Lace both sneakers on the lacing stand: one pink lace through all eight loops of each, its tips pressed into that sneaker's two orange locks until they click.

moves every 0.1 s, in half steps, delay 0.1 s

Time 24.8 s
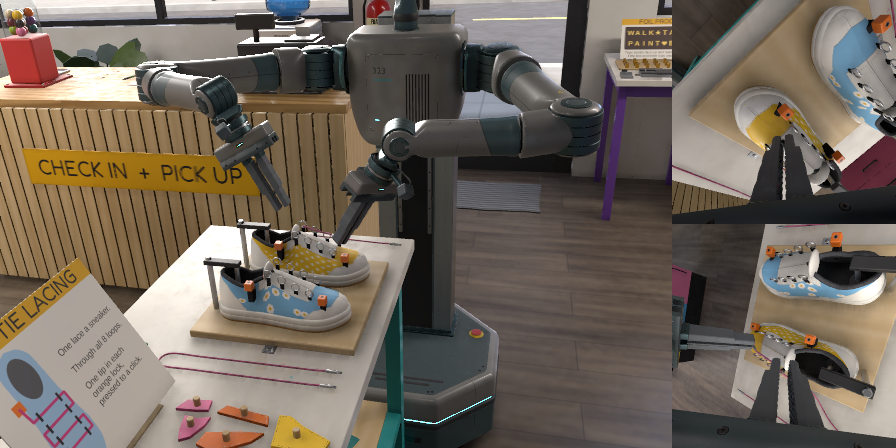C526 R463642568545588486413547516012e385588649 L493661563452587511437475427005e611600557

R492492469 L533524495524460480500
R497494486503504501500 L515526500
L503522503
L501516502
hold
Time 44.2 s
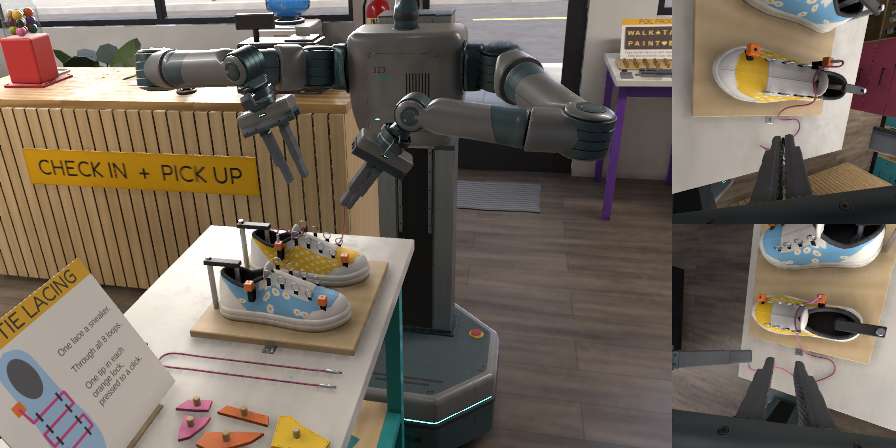C526 R472633586535593491410536524028e385580649 L494649585441580516419441498005e616604558

R546540497502500499500 L434494460485522521500
R535530497 L452496472490512513500
R523518499 L470496484494506507500
hold
hold
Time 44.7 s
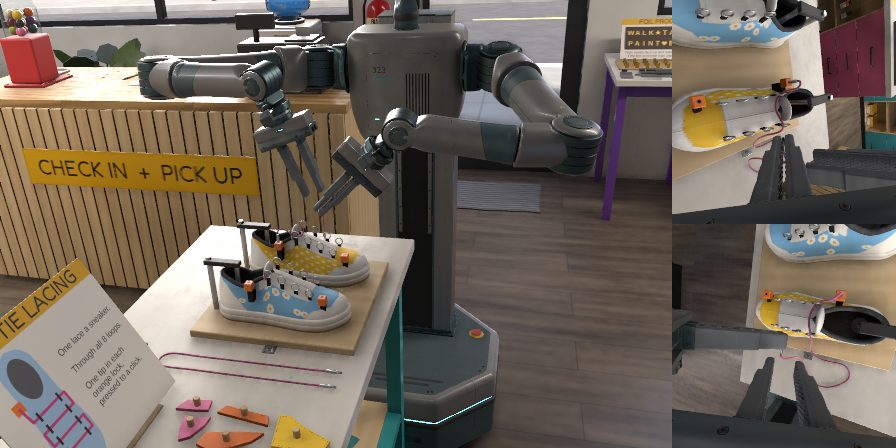C526 R480641585534594492410535524028e389583642 L481648576433572518431430517005e610610558

hold
hold
hold
R506514493498500501486e502500495
R510526487e506512487
R512534487e509512484
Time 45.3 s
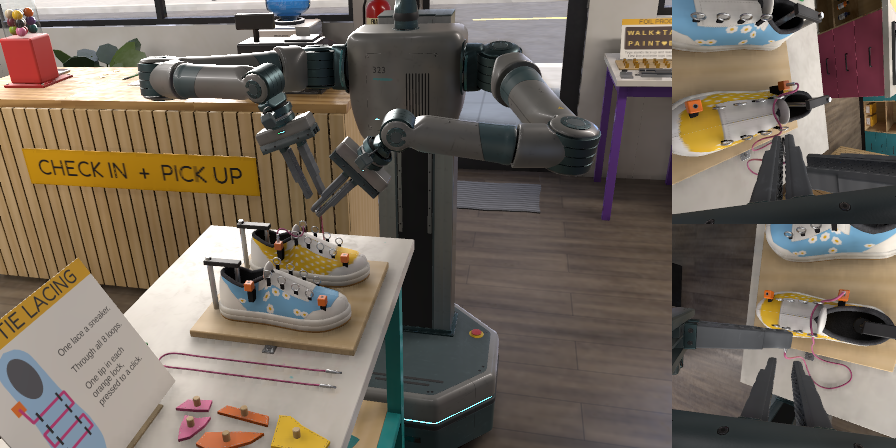C526 R480643585535593492410536524014e389583641 L480648576432571518431430518005e610610558

R511530491e509516484
R509522496
R508512499
R504506500
hold
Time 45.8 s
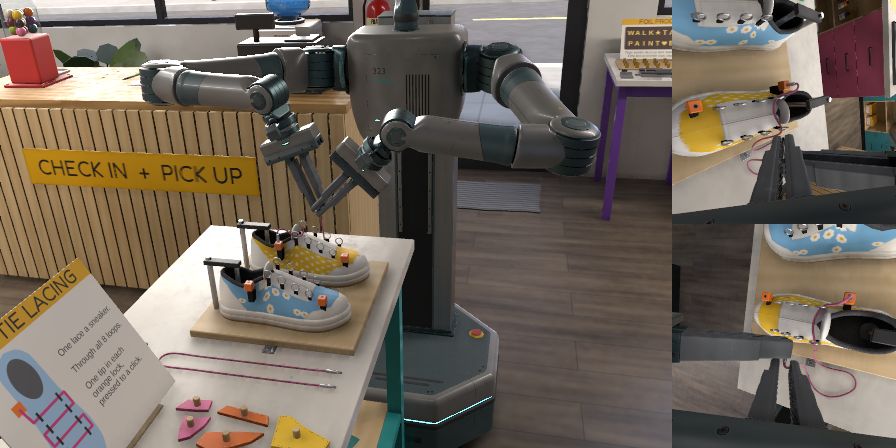C526 R482648583534594491409535523014e390586639 L480648576432571518431430518005e610610558

hold
L503498501
R503498501499500498486
hold
R501498502
hold
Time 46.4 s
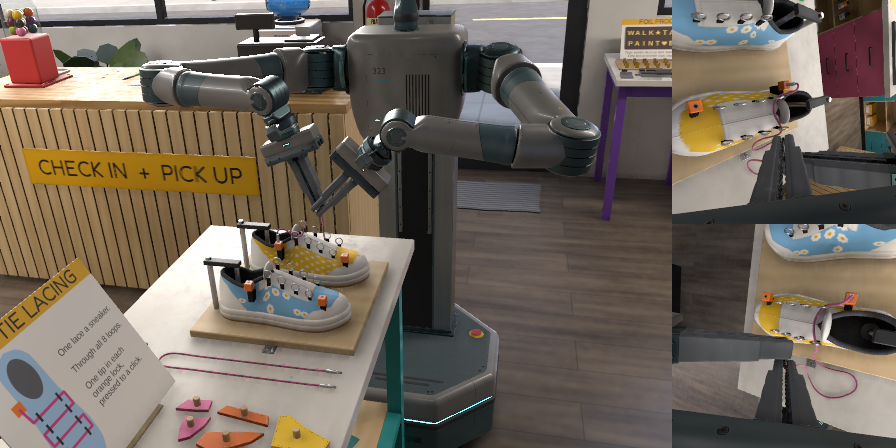C526 R482648582535593491410536523005e390586639 L480648576433571518431430518005e610610558

L503498501500500500510
L503498501500500500507
hold
hold
L503494497
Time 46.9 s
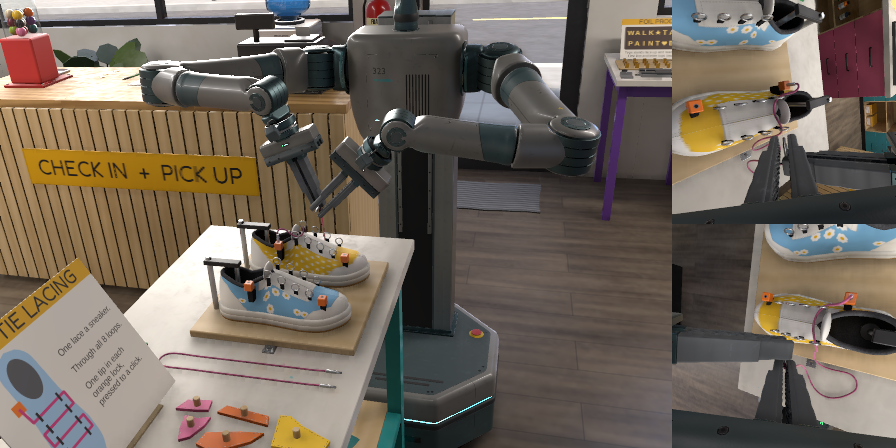C526 R482648583535593491410536523005e390586639 L480648576433572518431430518012e610610558

L507488484
R502504506 L513490473
R504512511 L518500471
R504526516498500501500 L519516473
R502540516496498501500 L515528479498500501500
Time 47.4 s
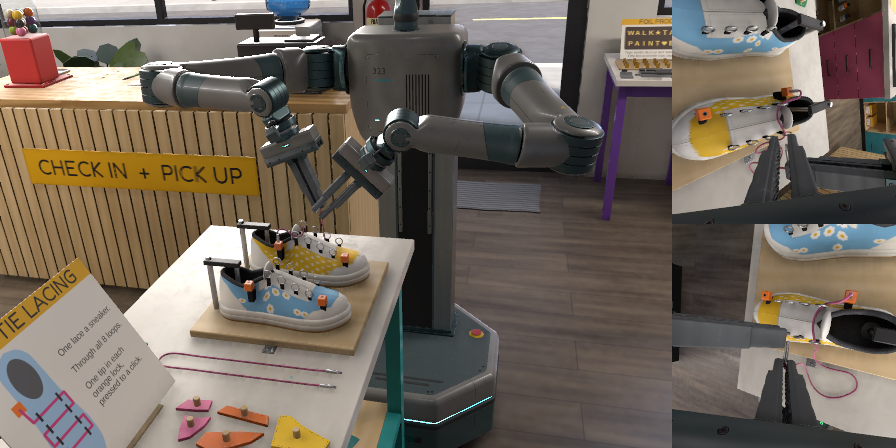C526 R482650583535593491410536523005e390587639 L482648572433572518431430518012e611610558

R499548513494498502500 L507534484
R497550508493496503500 L499532492
R497538503 L495524498
R498524501
hold
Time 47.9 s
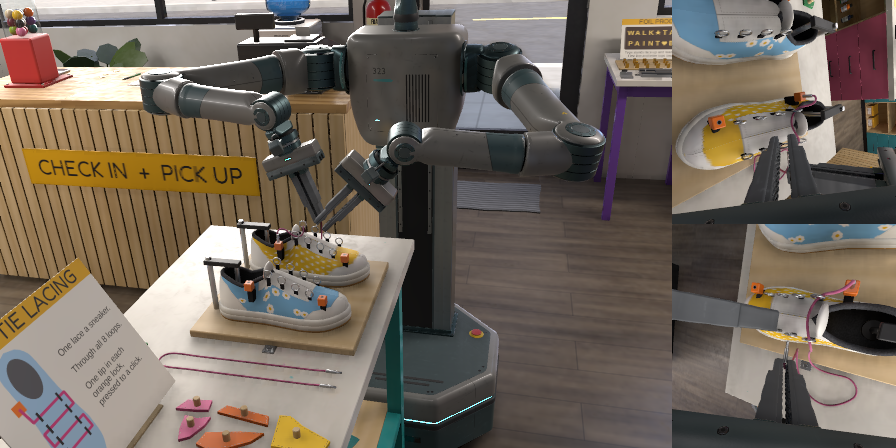C526 R482659585534593488409536520005e389592641 L482654569432572518431430518012e613614559

R501502502
hold
hold
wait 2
R501496493498500501500
R500496483 L501500502
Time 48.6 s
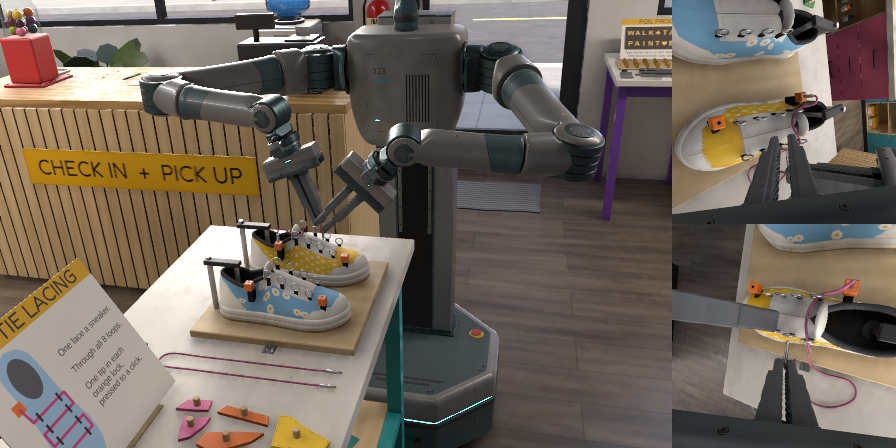C526 R482660585534593488409536520005e389592641 L482654569432572518431430518012e612614559

R497496471e509494485 L493506503499500498500
R495496465 L484514504e480500497
R494496468 L480520508
R495496476 L480522508
R497498486 L485518510
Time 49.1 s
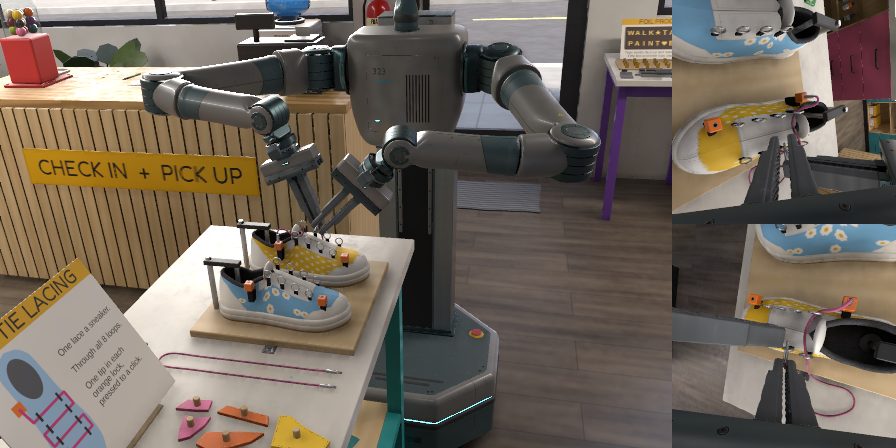C526 R481659580534593488409536520005e390591639 L480656569433572518430431519012e610614559

L490512508
hold
hold
hold
L501498504500498500488
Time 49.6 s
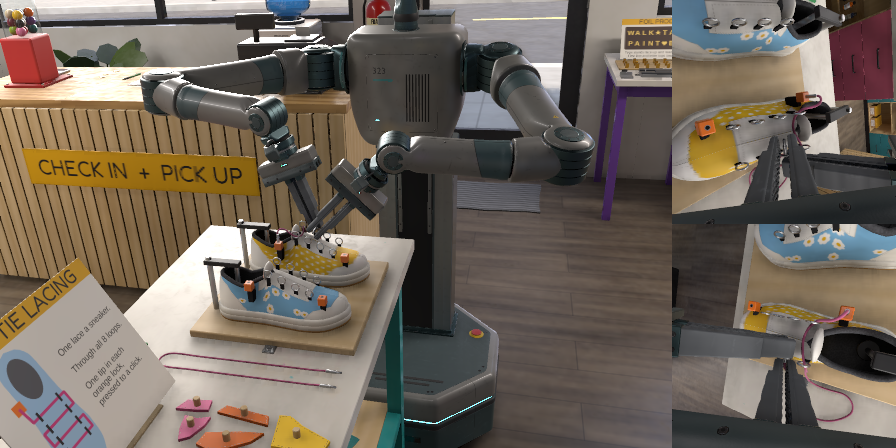C526 R480659578534593487409536520005e390591638 L478659571433572518430431519012e608616559

hold
hold
hold
R503498501500500500510
R503498501500502500507
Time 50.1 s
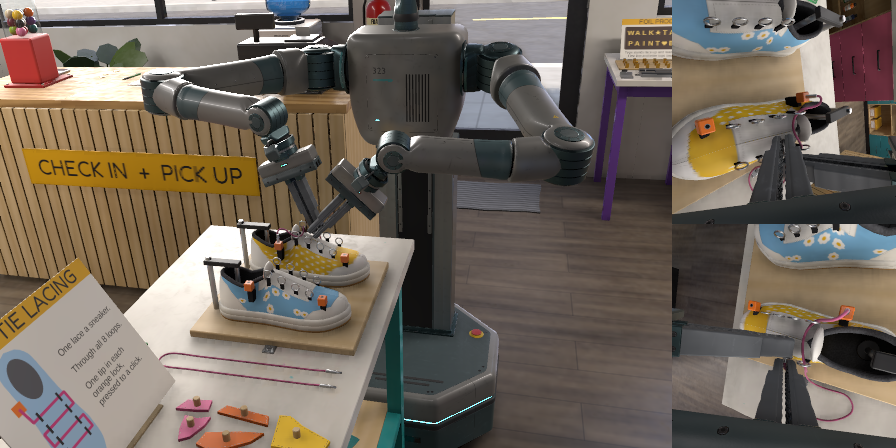C526 R480659578534593487409536520005e390591638 L478659571433572517430431518005e608616559

R501496502 L502498499
R499484507 L500498489
R493466514 L497494477
R487442516 L502480467
R485424510 L507464465502502499500
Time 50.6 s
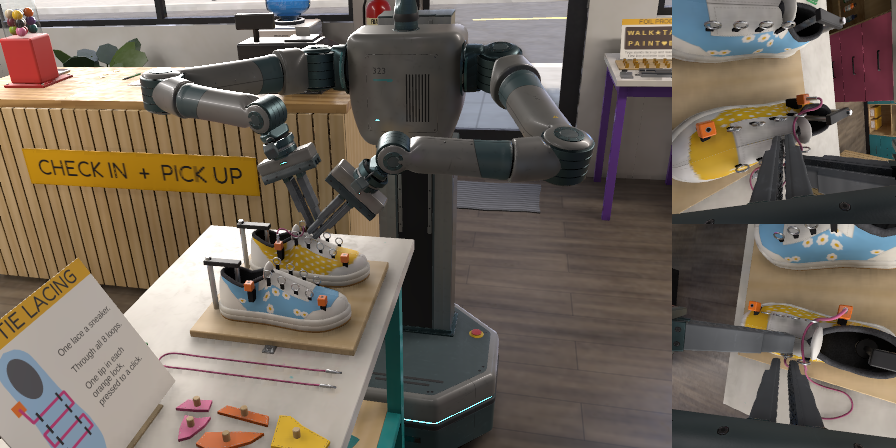C526 R479657578534593487409536521012e390590639 L477659569433572517430431518005e607616559

R494424481504500499500 L510458466504504499500
R505438453510502498514 L509464475506506498500
R510468444 L507478484
R509490453
R505502474502502499500
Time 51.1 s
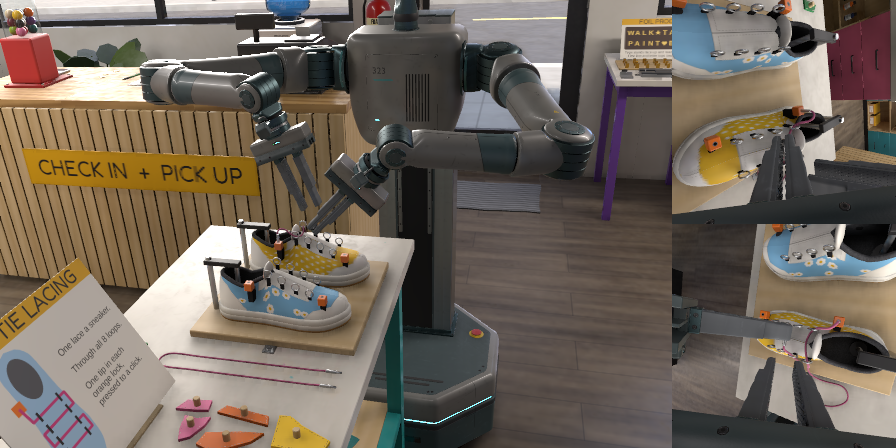C526 R478645574534593490409536523026e391585637 L478653563434573521430431518005e607612558

hold
hold
L501498502501500502500
hold
hold
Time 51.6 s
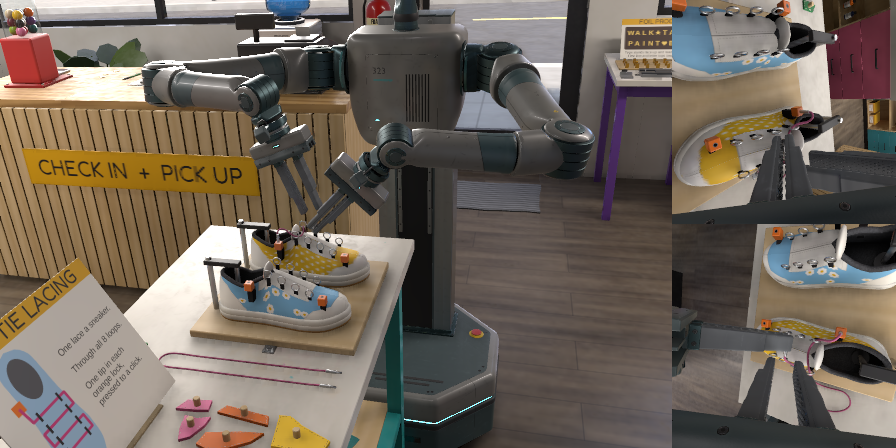C526 R478645570535593491410536524026e393585635 L478652563434572521430431518005e607612558

L503498501
hold
hold
R507514501500500500488
R512530502503500501500
R515538500
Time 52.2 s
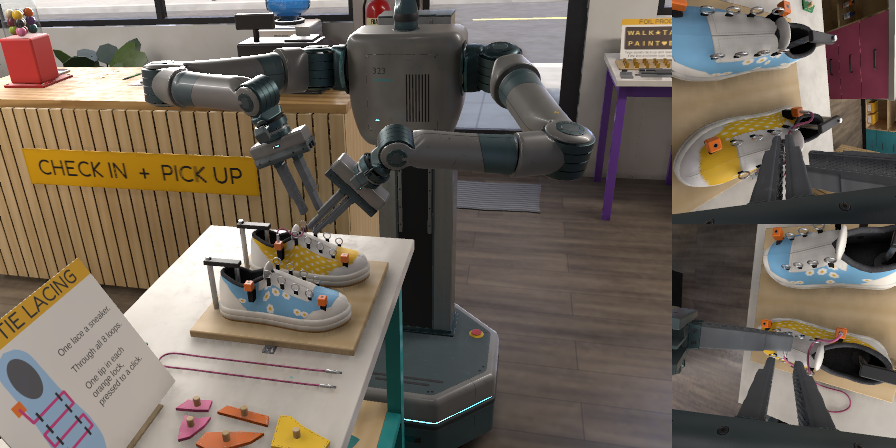C526 R479645570535593490410536524026e393586635 L479652563434572521430431518005e607613558

R514534498
R510524498500500500500e505506491
R506514500e504502494
Re501504497
R503500503500500500486
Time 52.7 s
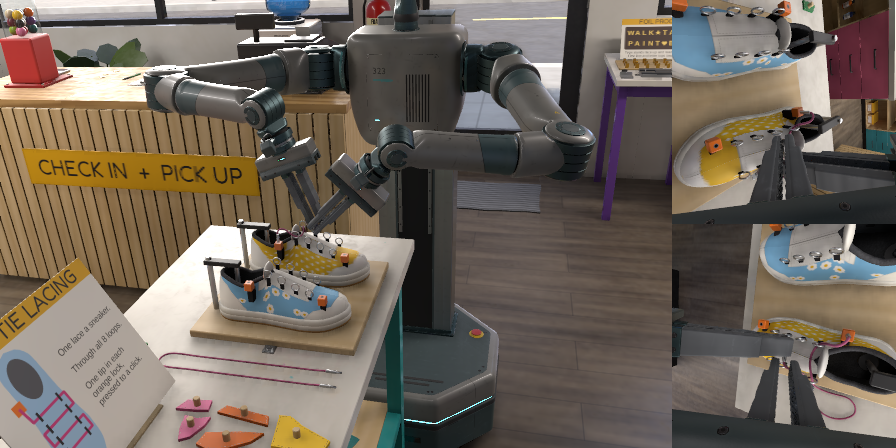C526 R481652570535593492410536524014e394588633 L479652563434572521430431518005e607613558

hold
hold
hold
R501498502 L503498501500500500510
L503498501500500500507
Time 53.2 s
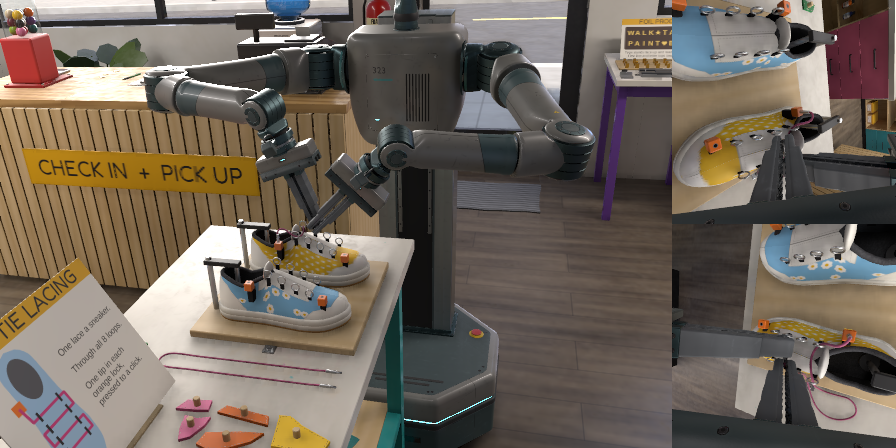C526 R481652570535593492410536524005e394588632 L478652563434572522430431518005e607613558

hold
hold
R501498502502500499500 L502498499
R496498506512498497500 L502494488
R491500510526498494500 L503490475
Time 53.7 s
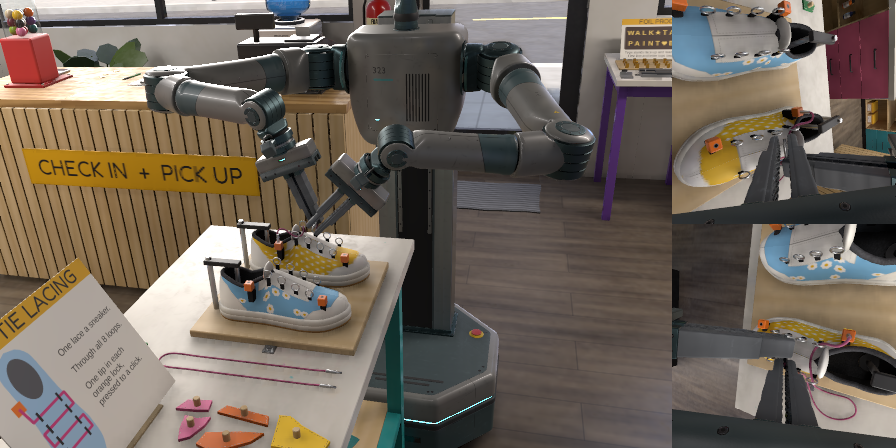C526 R481652570535593492410536524004e394588632 L479652562434572522430431518012e607613558

R487504512536496492500 L503490471500498500500
R488510513537496491500 L504496473500496500500
R492514512530496494500 L504502477500494500500
R497516508520498496500 L505506481500492500500
R497518497 L502510488500492500500
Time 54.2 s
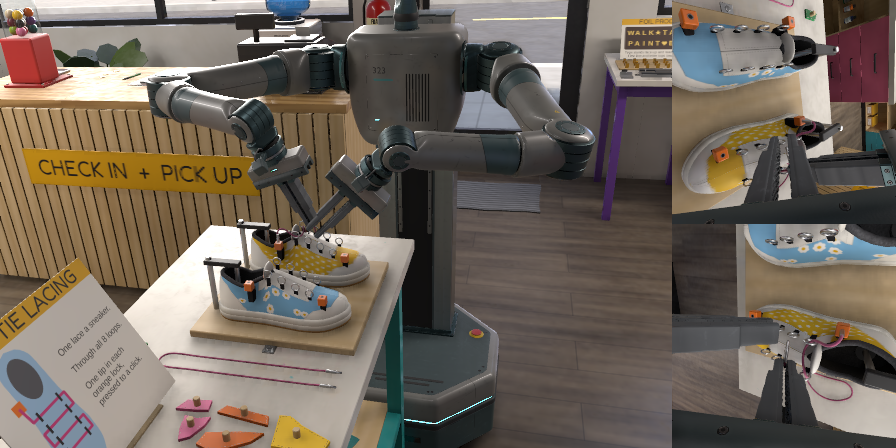C526 R478654572539591512411535529004e397591629 L479652557434572521430431516012e607612558

R496516484502500499500 L496512495
R494514474492502501500e506500493 L493514503500496500500
R494512470480502504500e497496503 L490516508e489506500
R495508472471504507500 L486520512
R497504477464504508500 L480522515
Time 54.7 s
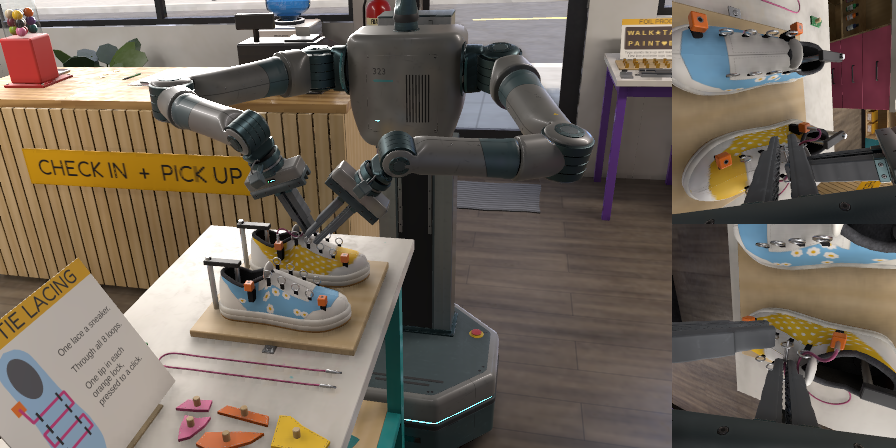C526 R477658568539591512411534530005e398592627 L478655556433572518429431513012e607614558

R499502487473502507500 L480524515
R500500494 L484520513
hold
L498504505500500500488
hold
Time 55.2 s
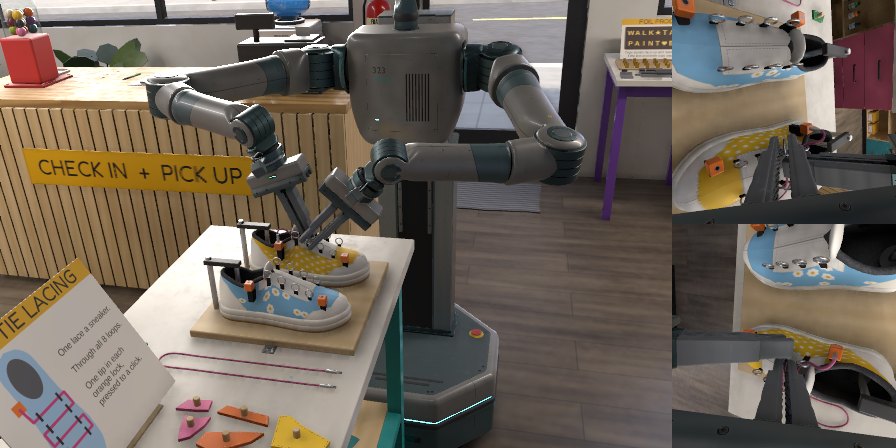C526 R477658565536593497410535525005e395592631 L474659558433572518429431513012e604615558

hold
hold
hold
hold
R501498502498500501510
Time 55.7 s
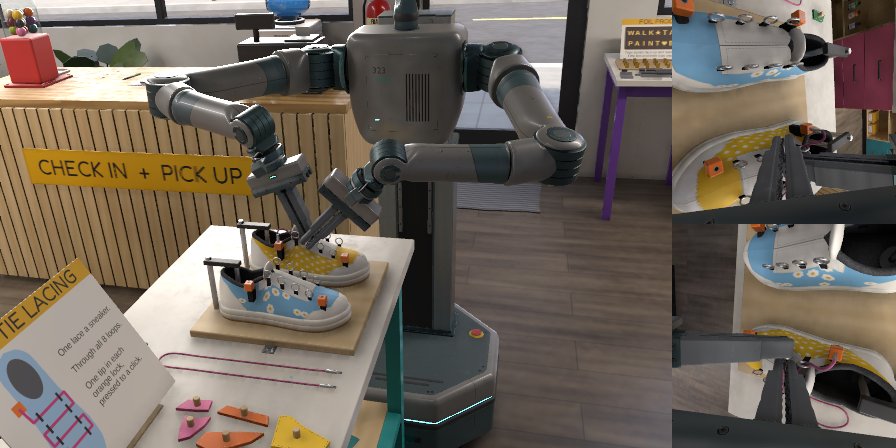C526 R477658565536593497410535525005e395592631 L474659558433572518429431513005e603615558

R501498502498500501507
R499500503
R497502503500500500500
R497498503 L498500501
R496486506 L497500493
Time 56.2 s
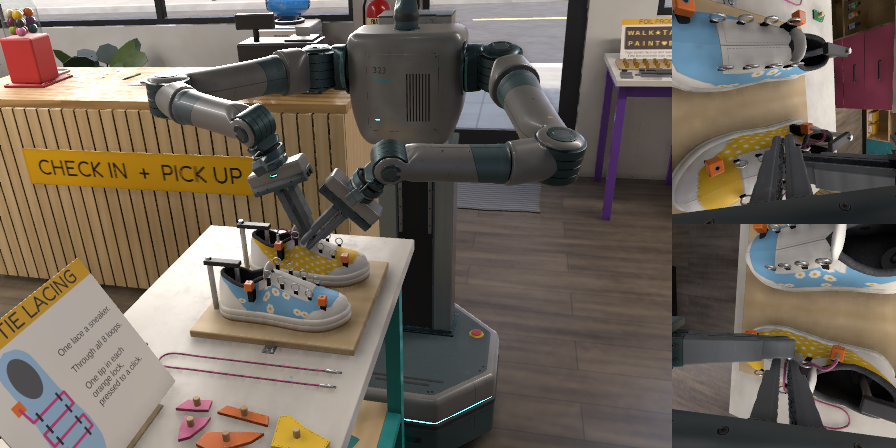C526 R477658565536593496410536525011e395592631 L474659558433572518429431513005e604615558

R495470509 L495498483497498499500
R491454510 L494490470485494491500
R487444510 L496474463473490481500
R472436511498500501500 L502442452463484472500
R456430513496500501500 L509406442458478470500
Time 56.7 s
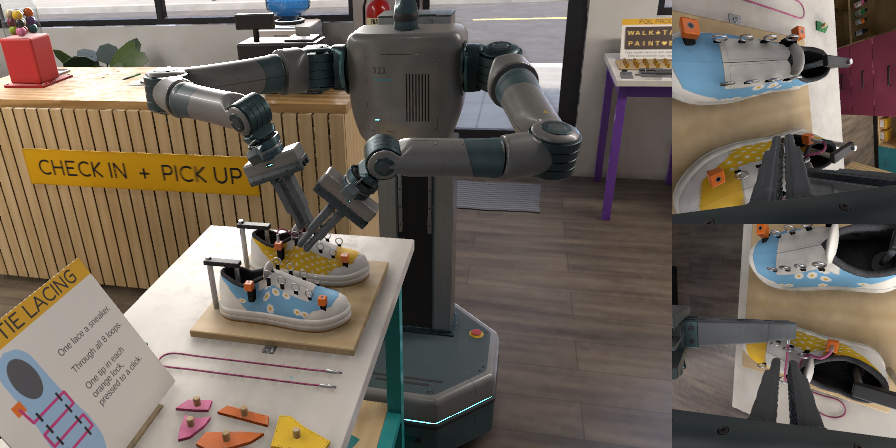C526 R475651566536593496410536525012e394589632 L473657553437577510425436517005e601612557

R440430516494500502500 L518370437459472473500
R432436512494500502500e475474545 L523342435462468476500
R440452496494500502500e484480530 L531324432466466479500
R458468470494500502500e498490505 L531318433468466480500
R483488442496500501500e518496471 L534320435469466482500
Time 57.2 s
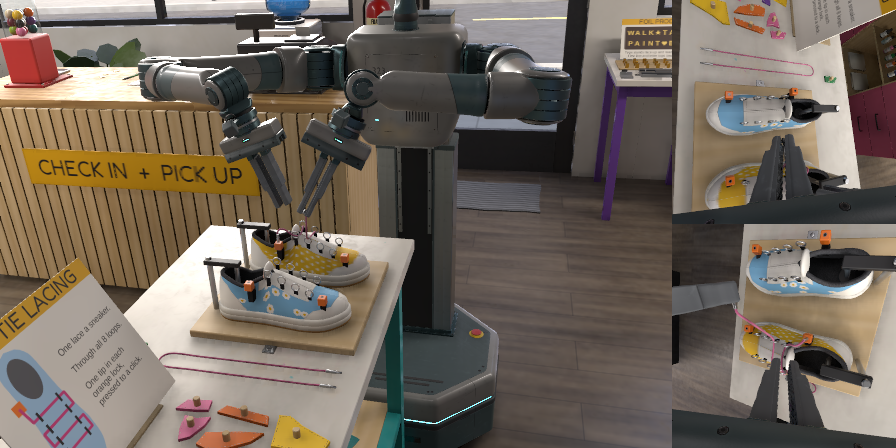C526 R463639567535593493410536524012e389584641 L477630540453586477412456514005e594584557

R504500423 L533324437472464483500
R514506421 L531340442479460485500
R515506431 L527366455490450487500
R511504457 L520426479516432496500
R506502478 L512486504539414506500
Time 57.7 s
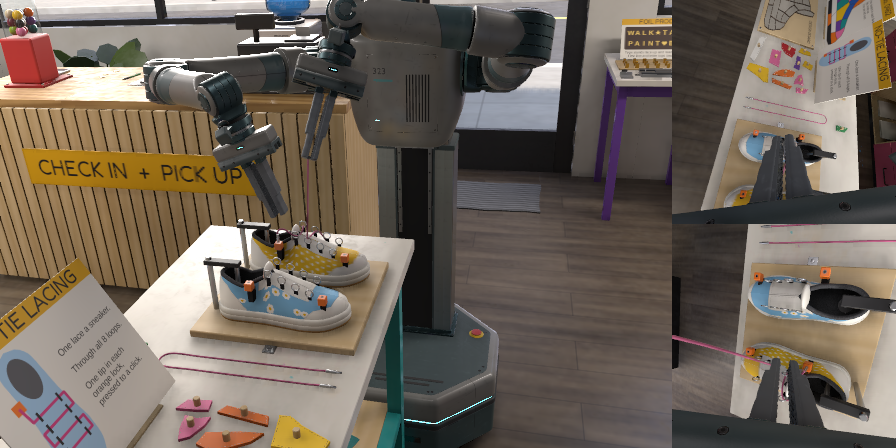C526 R463639553535593492410536524012e395583632 L482598528473585455406467493005e586558563

L506542526561398517500
L502576538572388523500
L501594545578382527500
L500600548582380527500
L499600550583380529500e513592469
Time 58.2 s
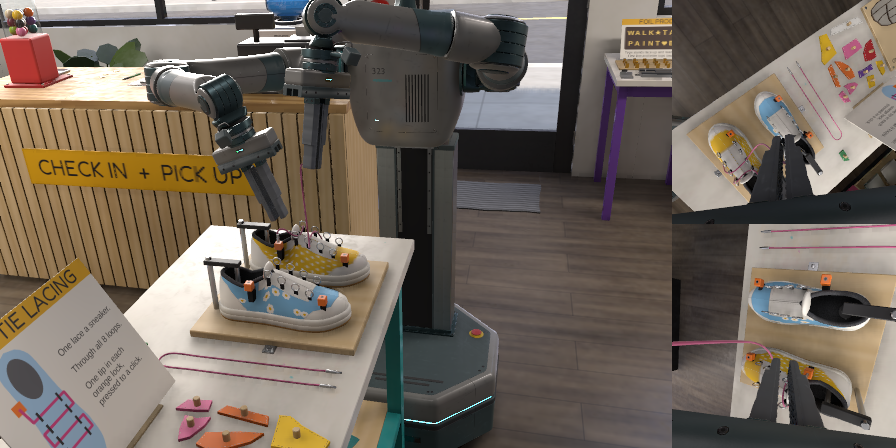C526 R463640551535593492410536524012e396584630 L483608533486597482443477421005e574560564

L499598552583380529500
L502598558582378527500
R505498502500500500516 L504598563583374525500
R517502500 L506600569584374522500
R534508499 L508600572584374520500
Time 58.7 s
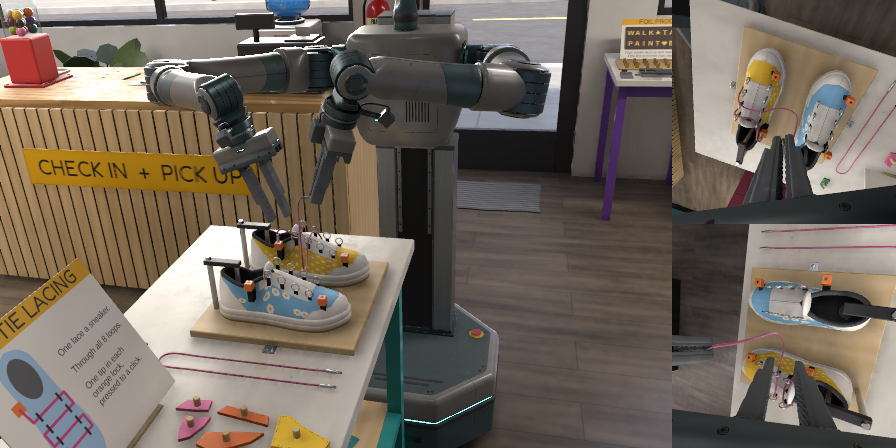C526 R463640551535593492410536524028e396583630 L482629544465592519524528407005e584580558

R555516497 L507598571579380520500
R569522496 L505592565571392517500
R571522493 L499578552557416514500e581578508
R561518495 L496562538541442510500
R538512498 L494538524522468506500
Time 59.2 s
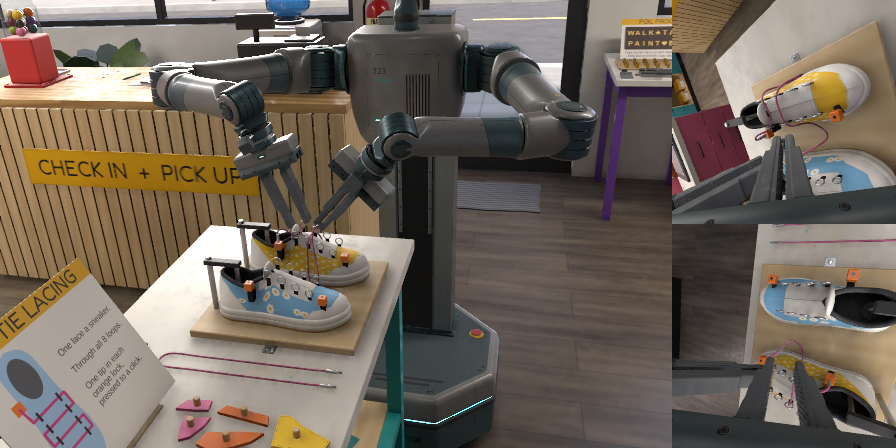C526 R475644550534594492410535524028e400585625 L483648556438575524568566470005e607602557

R520506501
hold
hold
hold
R507512506500500500486
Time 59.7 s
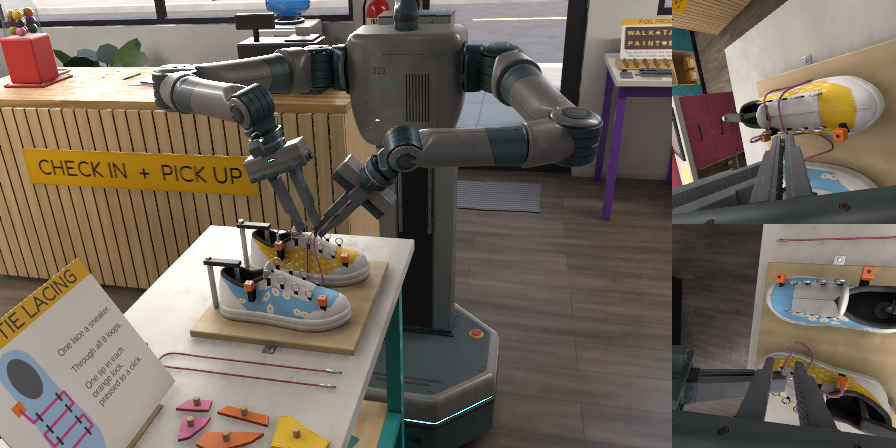C526 R478645550535593492410536524028e402585623 L482652558434572522570569481005e610605557

R514528507
R516536509
R516532507497500499500e504514494
R510522504
R508512503
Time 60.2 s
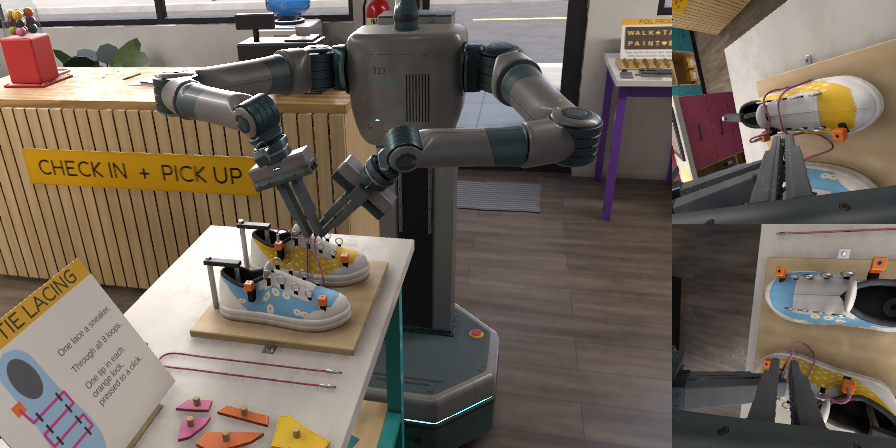C526 R480650551535593491410536523014e402588622 L482652558434572522570569481005e610605557

hold
hold
hold
R501498502500500500486
hold
hold
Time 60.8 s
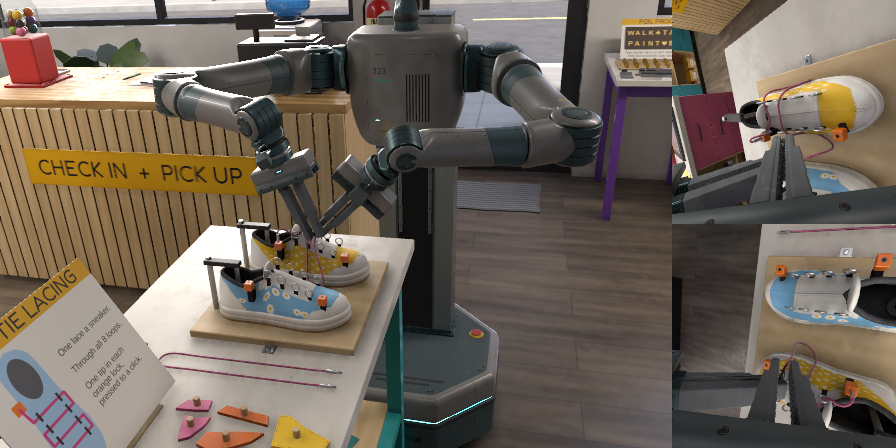C526 R481652551535593491410536523008e402588622 L482652558434572522570569481005e610605557

hold
L501498502500500500510
L501498502500500500507
hold
hold
